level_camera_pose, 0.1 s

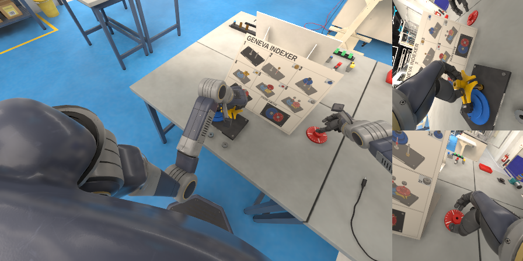R 541 571 352, -14 95 27, 75 -8 65, 44, tips 15 17 124, 23 76 125, 6 76 125, -10 40 66, -21 39 59. L 156 537 428, -3 93 36, -97 6 -24, 20, tips 15 -30 124, 24 -64 125, 7 -66 125, -10 -43 56, -22 -42 51. Camera 661, 0 87 50, 100 0 0
R635643338486595527575492565044t500500500i500500500m500500500r500500500l500500500 L539634357497593536403506476020t500500500i500500500m500500500r500500500l500500500

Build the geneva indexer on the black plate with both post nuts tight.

R642648339486595529581494558044i501499500m500499500l500499500 L539634357497593536403506477005t502479493i498510497m500510496l501501500
